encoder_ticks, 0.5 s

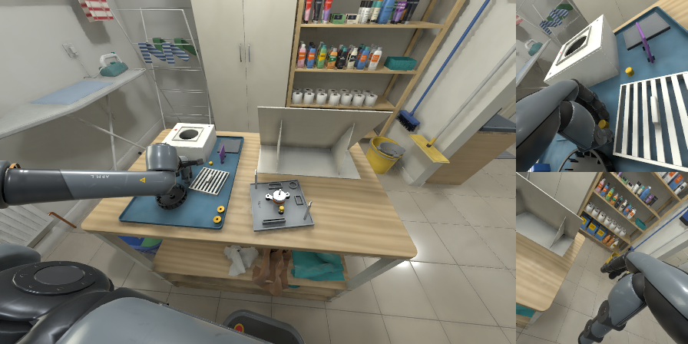R joints 6 81 52 104 -94 111 -172, 380 -419 371, 1 0 -100, 100 0 1, 96, tips 17 -13 122, 29 106 123, 6 107 125, -18 107 121. L joints 31 103 -60 131 37 -57 99, 498 396 20, 0 0 -100, -84 -54 0, 17, tips 17 -30 123, 25 -64 125, 6 -63 125, -13 -40 67. Torso joints 595. Base. Head 15 45. Camera 129 20 512, 68 18 -71, 25 -97 0
2119,2968,2639,3226,977,3315,88,96,17,-13,122,29,106,123,6,107,125,-18,107,121,2404,3222,1368,3534,2474,1404,3171,17,17,-30,123,25,-64,125,6,-63,125,-13,-40,67,595,0,0,2048,2214,2563

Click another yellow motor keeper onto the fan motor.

2119,2969,2639,3226,978,3314,88,96,17,-13,122,29,106,124,6,107,125,-18,107,121,2404,3222,1368,3535,2473,1404,3172,5,17,-37,124,25,-57,125,6,-56,125,-13,-41,67,595,0,0,2048,2214,2563
